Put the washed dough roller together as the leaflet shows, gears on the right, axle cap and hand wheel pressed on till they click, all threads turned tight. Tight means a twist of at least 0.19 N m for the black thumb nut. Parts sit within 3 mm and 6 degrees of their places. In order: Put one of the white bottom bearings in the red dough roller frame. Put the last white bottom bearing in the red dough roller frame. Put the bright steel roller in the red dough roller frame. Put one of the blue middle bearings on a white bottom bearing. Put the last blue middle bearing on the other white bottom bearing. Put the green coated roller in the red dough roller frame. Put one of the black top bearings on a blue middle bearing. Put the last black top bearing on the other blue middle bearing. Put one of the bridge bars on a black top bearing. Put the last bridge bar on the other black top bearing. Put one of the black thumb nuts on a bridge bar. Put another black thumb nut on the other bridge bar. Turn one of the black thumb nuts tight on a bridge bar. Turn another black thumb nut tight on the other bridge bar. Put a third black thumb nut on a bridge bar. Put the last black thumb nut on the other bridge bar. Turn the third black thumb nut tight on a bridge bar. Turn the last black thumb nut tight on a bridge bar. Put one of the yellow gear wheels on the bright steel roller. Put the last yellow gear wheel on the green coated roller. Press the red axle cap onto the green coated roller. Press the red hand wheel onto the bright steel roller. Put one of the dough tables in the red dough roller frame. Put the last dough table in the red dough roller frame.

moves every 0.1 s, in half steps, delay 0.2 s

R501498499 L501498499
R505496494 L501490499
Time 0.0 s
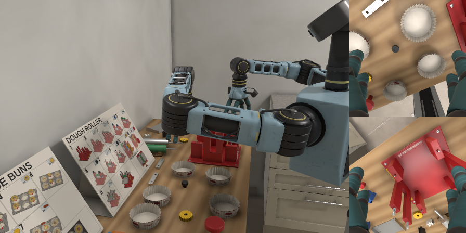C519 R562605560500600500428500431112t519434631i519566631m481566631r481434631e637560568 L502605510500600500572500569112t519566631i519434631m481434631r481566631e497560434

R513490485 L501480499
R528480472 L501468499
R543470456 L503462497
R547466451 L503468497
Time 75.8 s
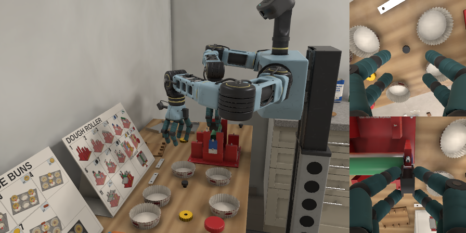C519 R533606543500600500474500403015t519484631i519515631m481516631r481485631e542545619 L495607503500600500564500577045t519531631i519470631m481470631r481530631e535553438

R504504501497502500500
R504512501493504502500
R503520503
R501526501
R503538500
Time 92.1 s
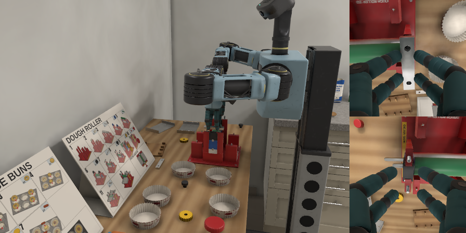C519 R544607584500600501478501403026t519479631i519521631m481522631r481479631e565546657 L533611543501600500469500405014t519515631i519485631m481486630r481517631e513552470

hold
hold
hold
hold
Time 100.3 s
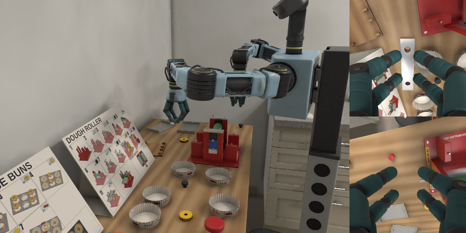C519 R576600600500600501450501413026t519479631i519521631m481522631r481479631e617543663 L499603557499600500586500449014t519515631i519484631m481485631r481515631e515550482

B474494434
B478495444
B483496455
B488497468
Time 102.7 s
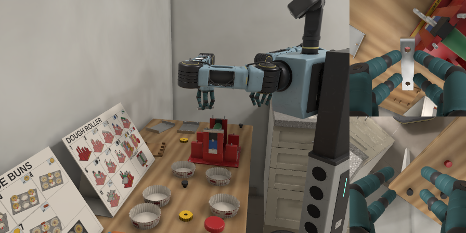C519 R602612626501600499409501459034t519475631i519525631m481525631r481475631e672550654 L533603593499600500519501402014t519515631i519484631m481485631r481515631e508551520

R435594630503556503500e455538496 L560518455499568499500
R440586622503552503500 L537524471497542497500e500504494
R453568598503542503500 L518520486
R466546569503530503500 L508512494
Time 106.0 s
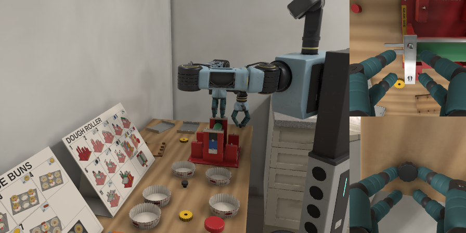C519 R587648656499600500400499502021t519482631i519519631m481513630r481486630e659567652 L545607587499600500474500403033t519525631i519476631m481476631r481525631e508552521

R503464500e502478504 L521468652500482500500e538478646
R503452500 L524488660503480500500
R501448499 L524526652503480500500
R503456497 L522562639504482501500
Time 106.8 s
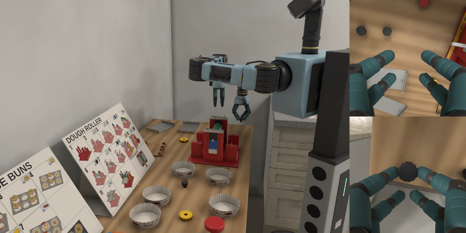C519 R587639656499600500400499502021t519482631i519519631m481510629r481488629e661562653 L551613630500600499493499400034t519525631i519475631m481475631r481525631e522554559

L506598546504492501500e543546542
L506568532e534532531
L504540517e521518519
hold
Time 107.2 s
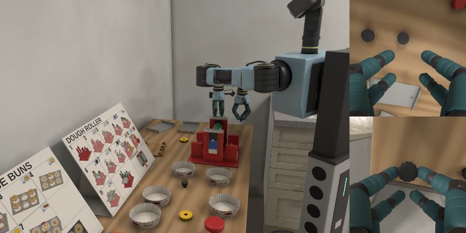C519 R587639656499600500400499502021t519482631i519519631m481510629r481488629e661562653 L552630639500600499498499400034t519525631i519475631m481475631r481525631e529562567

hold
hold
hold
hold
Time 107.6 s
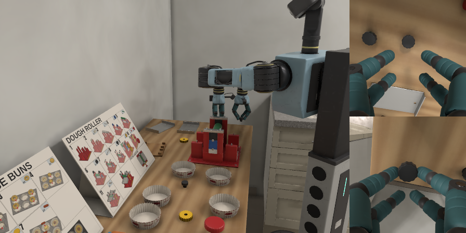C519 R587639656499600500400499502021t519482631i519519631m481510629r481488629e661562653 L552633640500600500498500400034t519525631i519475631m481475631r481525631e530563567

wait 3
L498500496
hold
hold
L500498497
hold
hold
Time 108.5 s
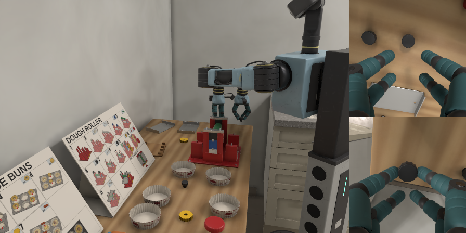C519 R587639656499600500400499502021t519482631i519519631m481510629r481488629e661562653 L552633640500600501498501400034t519525631i519475631m481475631r481525631e530563567

L501508499
L503522497
L503542497499500501500
L503556497
L503562497
L503560497
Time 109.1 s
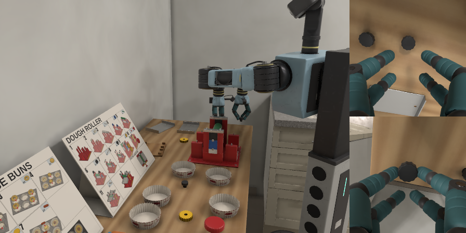C519 R587639656499600500400499502021t519482631i519519631m481510629r481488629e661562653 L552638640500600500498500400034t519525631i519475631m481475631r481525631e531566568

L501550496
L501540496
L501524496
hold
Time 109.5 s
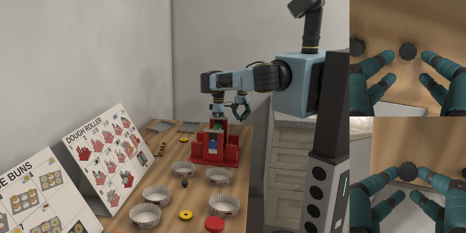C519 R587639656499600500400499502021t519482631i519519631m481510629r481488629e661562653 L552646640500600500498500400034t519525631i519475631m481475631r481525631e533570568

L500504497
hold
hold
hold
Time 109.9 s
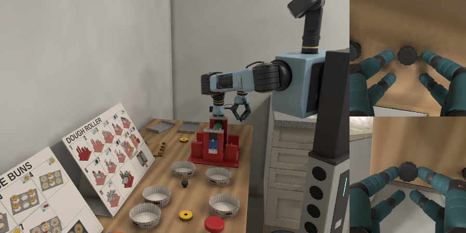C519 R587639656499600500400499502021t519482631i519519631m481510629r481488629e661562653 L552648640499600500498500400034t519525631i519475631m481475631r481525631e534571568

R513492495 L501500499t500496500i500505500m500505500r500494500
R527482495
R556464492 L501500499t500496500i500505500m500505500r500494500
R584446488 Lt500496500i500505500m500505500r500495500
R613428484 Lt500496500i500504500m500504500
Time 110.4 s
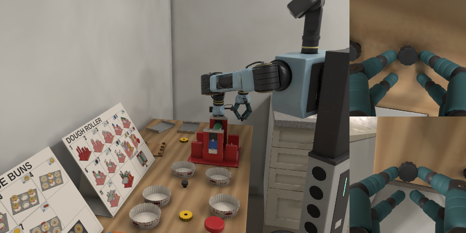C519 R590637655499600500400499502021t519482631i519519631m481510629r481489629e665560653 L552648640500600500498500400026t519521631i519479631m481480631r481520631e534571568

R628418482 Lt500498500i500501500m500501500r500499500
R631416481 Lt500498499i500505498m500504498r500495498
R622422482 Lt500497499i500507498m500505498r500494498
R596438484 L499488499t500496499i500508498m500506499r500493498
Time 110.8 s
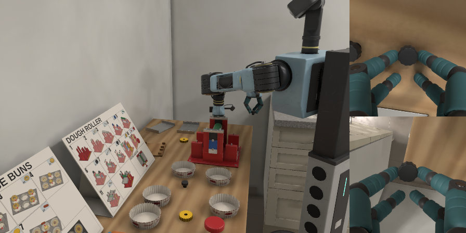C519 R608625653498600501400498502021t519482631i519519631m481510629r481489629e685555653 L552648640500600500498500400022t519519631i519481631m481483631r481516631e534571568

R569458487 L499474499m500504499
R539476493 L501450501
L507428504i500506498
L529406519e509452519
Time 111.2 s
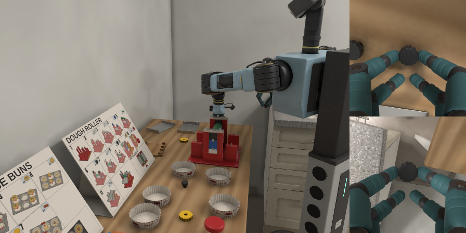C519 R621617651498600500400498502021t519482631i519519631m481510629r481489629e698553650 L552645640499600500498500400020t519519631i519483631m481488629r481510629e533570568

Re497490500 L551390533
L568388544
L570396545
L558418537
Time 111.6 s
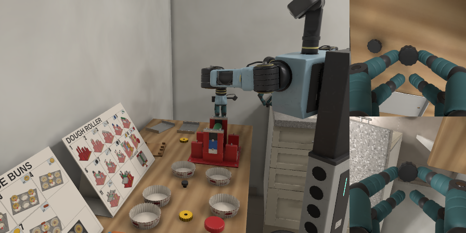C519 R622617652499600500400499502021t519482631i519519631m481510629r481489629e699552649 L558630644499600500498500400020t519519631i519482631m481489629r481509629e536562572

L541442526
R498498496 L523466513
Rt500505498i500494499
hold
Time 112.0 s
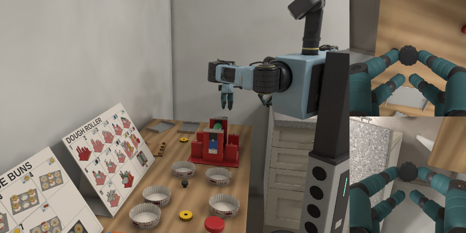C519 R622617652499600500400499502021t519482631i519519631m481510629r481489629e698552649 L566619650499600500498500400020t519519631i519482631m481489629r481509629e543558577

R500498497
hold
hold
hold
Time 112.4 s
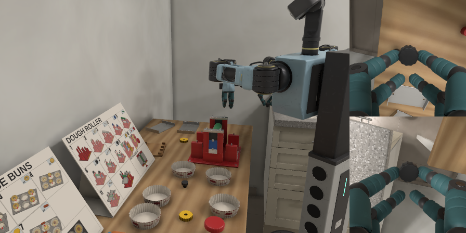C519 R622616651499600500400499502021t519483631i519520632m481510629r481489629e698552649 L566618650499600500498500400020t519519631i519482631m481489629r481509629e543558577

hold
R498498496
hold
hold
Rt500503499i500492498
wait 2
R489502498 L494498489
R473506500 L485498475
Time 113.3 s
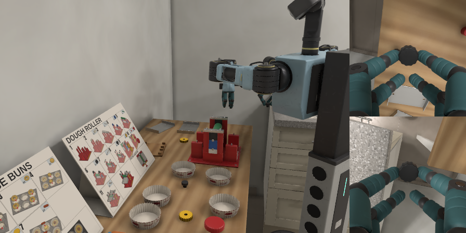C519 R622616651499600500400499502021t519482631i519519631m481510629r481489629e698552649 L566618650499600500498500400020t519519631i519482631m481489629r481509629e543558577

R445514504 L469494450
R418520507 L453492424e423488445
R387528511 L436490398e403486419
R369534513 L427490382e398484401
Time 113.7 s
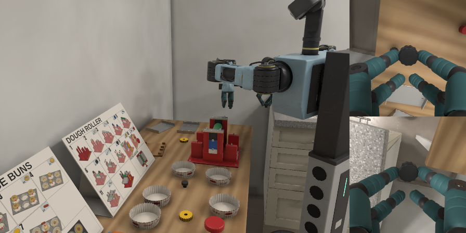C519 R617618652499600500400499502021t519482631i519519631m481510629r481489629e691552652 L564618646499600500498500400020t519519631i519482631m481489629r481509629e536557573

R366536513 L427490379
R377532510 L434490388
R406524508 L449492413
R435516506 L465494438
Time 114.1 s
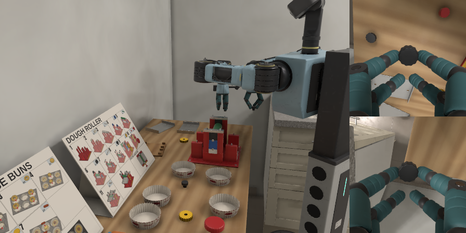C519 R598623654500600499400500502021t519482631i519519631m481510629r481489629e671554654 L553617630499600501498501400020t519519631i519482631m481489629r481509629e521555557

R465508503503500503500 L481496464
R483504501 L492496482
hold
hold
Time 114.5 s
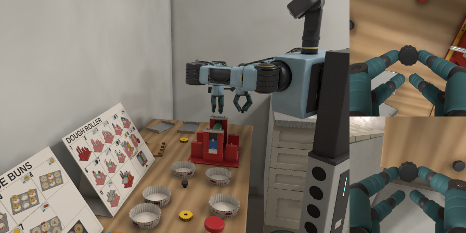C519 R587626655500600500400500502021t519482631i519519631m481510629r481489629e662555653 L547616620500600501498501400020t519519631i519482631m481489629r481509629e516555550

hold
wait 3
R503498500
hold
hold
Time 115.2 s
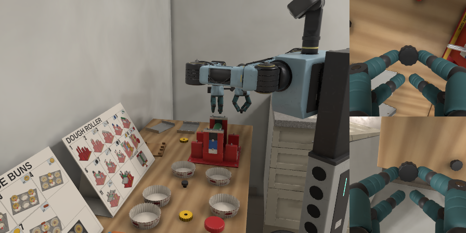C519 R587626656499600501400499502021t519482631i519519631m481510629r481489629e662555653 L547616620499600500498500400020t519519631i519482631m481489629r481509629e516555550

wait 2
B500500501
B500500503
B500500506
B500500508
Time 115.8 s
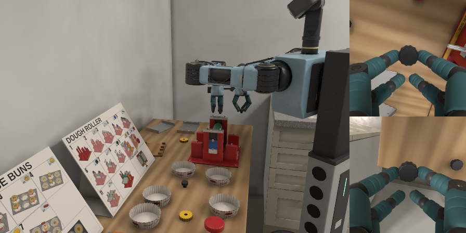C519 R587626656499600500400499502021t519482631i519519631m481510629r481489629e662555653 L547616619499600500498500400020t519519631i519482631m481489629r481509629e516555549

B501500510
B501500512
B501500514
Ri500492497 B500501516
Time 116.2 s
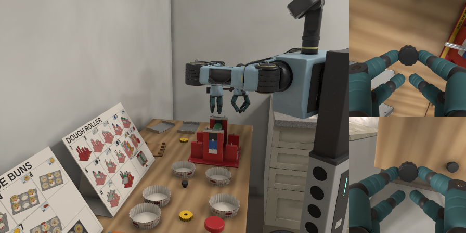C519 R584626655499600501400499499021t519482631i519519631m481510629r481489629e659555654 L545616617499600500500500400020t519519631i519482631m481489629r481509629e516555546

B500501517
B500500517
B501500518
B501500518
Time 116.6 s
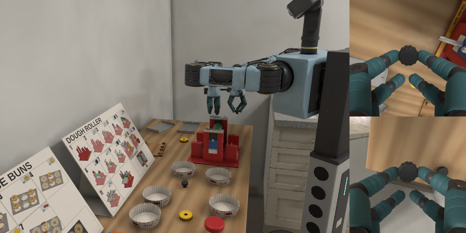C519 R578626652499600500400499495020t519482631i519518631m481510629r481489629e653555655 L541616613500600500505500400020t519519631i519482631m481489629r481509629e515555540

B501500518
B501500517
B501501516
B500501514
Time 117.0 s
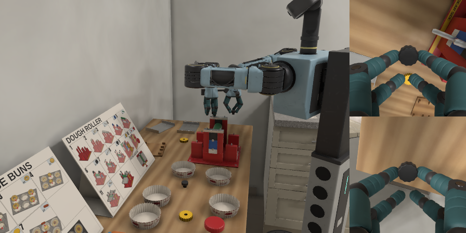C519 R572626649499600500401499489020t519482631i519518631m481510629r481489629e646555656 L537616609500600500510500401020t519519631i519482631m481489629r481509629e515555535

B500500513
B500500511
B501500509
B500500507
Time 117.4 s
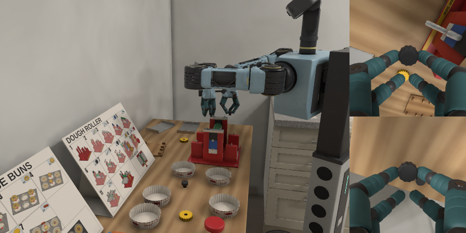C519 R567626647499600500401499485020t519482631i519518631m481510629r481489629e642555657 L534616604500600500514500401020t519519631i519482631m481489629r481509629e515555530

B500500505
hold
hold
hold
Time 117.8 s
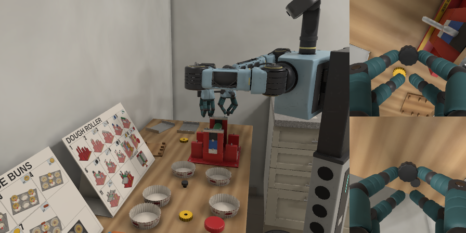C519 R565626645499600500401499484020t519482631i519518631m481510629r481489629e640555657 L532616603500600500516500401020t519519631i519482631m481489629r481509629e515555528

B500500501
B500500502
B500500503
B500500504
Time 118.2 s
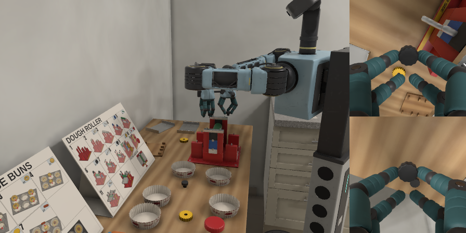C519 R565626645499600500401499483020t519482631i519518631m481510629r481489629e640555657 L532616602500600500516500401020t519519631i519482631m481489629r481509629e515555528

B500500504
B501500504
B501500505
B500500506
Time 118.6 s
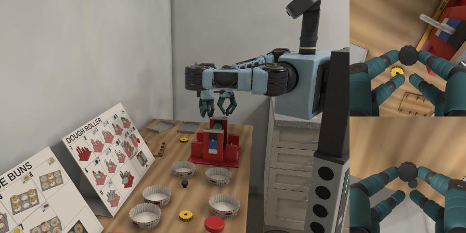C519 R564626645499600500402499482020t519482631i519518631m481510629r481489629e638555657 L531616601499600500517500402020t519519631i519482631m481489629r481509629e515555527

B500500506
B500500506
B500500507
B500500508
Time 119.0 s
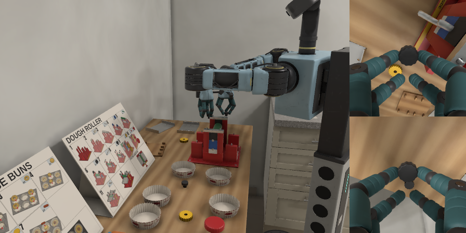C519 R562626643499600500402499481020t519482631i519518631m481510629r481489629e636555657 L530616600499600500519500402020t519519631i519482631m481489629r481509629e515555525

B501501508
B501501508
B500500508
B500500509
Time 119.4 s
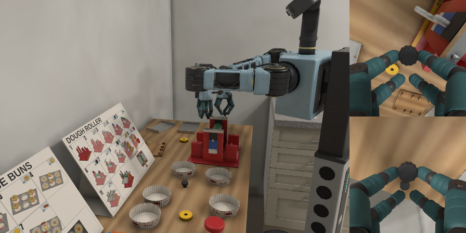C519 R559626642499600500402499478020t519482631i519518631m481510629r481489629e633555657 L529616597500600500521500402020t519519631i519482631m481489629r481509629e515555522

B500500509
B500500509
B500500509
Li500506498m500499500r500501500 B501500509
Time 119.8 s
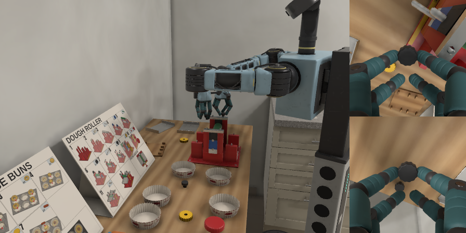C519 R556626640499600500403499476020t519482631i519518631m481510629r481489629e630555657 L527616595500600500524500403020t519518631i519482631m481489629r481509629e516555519

Lt500498499r500502500 B501500509
B500500510
Li500505499m500499501 B500500510
Lt500497499 B500500509
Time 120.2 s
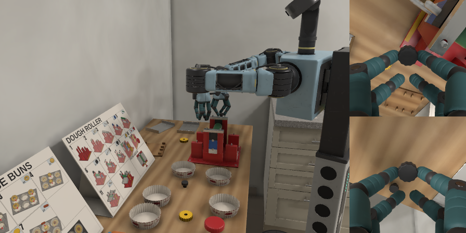C519 R553626638499600500404499473020t519482631i519518631m481510629r481489629e627555657 L525616592500600500526500404021t519519631i519482631m481488629r481511629e516555516

B501500509
B500501509
B500501509
Li500506498r500499500 B500500508
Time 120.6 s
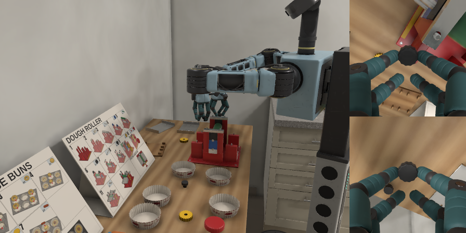C519 R551626636499600500404499471020t519482631i519518631m481510629r481489629e623555657 L524616589500600500529500404021t519519631i519482631m481487630r481511629e516555513

B501500508
Lm500501499 B501500508
Lt500496499 B500500508
B500500507
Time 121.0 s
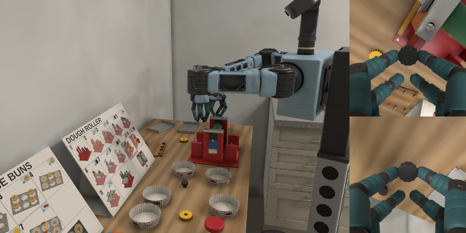C519 R548626634499600500405499468020t519482631i519518631m481510629r481489629e620555656 L523616586500600500531500405021t519519631i519482631m481487630r481511629e517555510

Li500506498 B500500507
Lr500499500 B500500506
B500500506
B500500505
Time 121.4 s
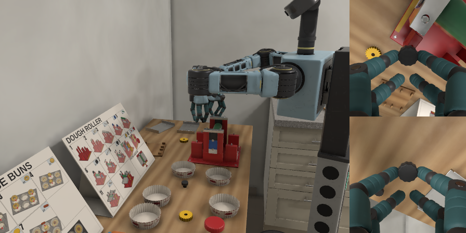C519 R546626632499600500406499467020t519482631i519518631m481510629r481489629e618555656 L522616584500600500533500406020t519519631i519482631m481488629r481510629e517555508

B500500505
B500500504
B501500504
B501500503
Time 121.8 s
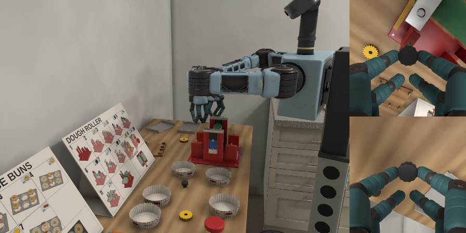C519 R545626631499600500406499465020t519482631i519518631m481510629r481489629e616555656 L521616582500600500535500406020t519519631i519482631m481488629r481510629e518555506

B500500502
B500500502
hold
hold
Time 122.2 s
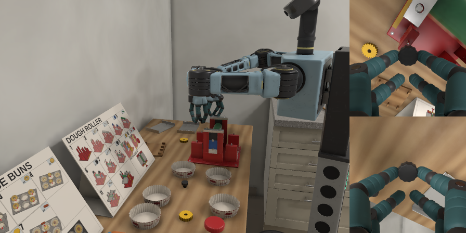C519 R544626630499600500407499464020t519482631i519518631m481510629r481489629e615555656 L520616582500600500535500406020t519519631i519482631m481488629r481510629e518555505

B500500508
B500501519
B501501525
B501500518
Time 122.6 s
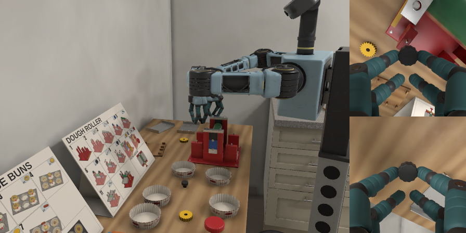C519 R542626628499600500407499462020t519482631i519518631m481510629r481489629e612555655 L519616579499600499538500407020t519519631i519482631m481488629r481510629e519555502

B503500513
B507501521
B514502539
B520503554
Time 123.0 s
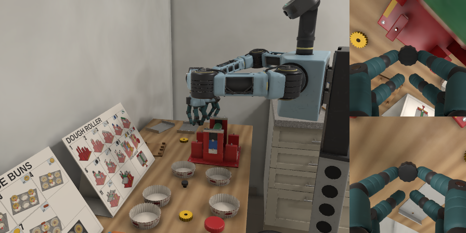C519 R536626623499600500410499457020t519482631i519518631m481510629r481489629e604555655 L516616573499600500543500410020t519519631i519482631m481488629r481510629e519555497

B523504560
B521504558
B517503548
B511502530
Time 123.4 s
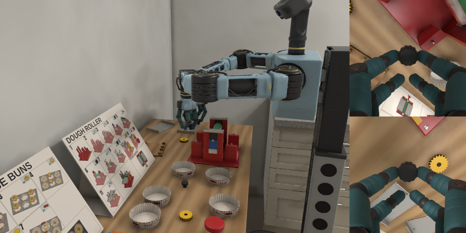C519 R514626609499600500418500443020t519482631i519518631m481510629r481489629e578555651 L503616557500600500557500418020t519519631i519482631m481488629r481510629e519555482

hold
hold
hold
hold
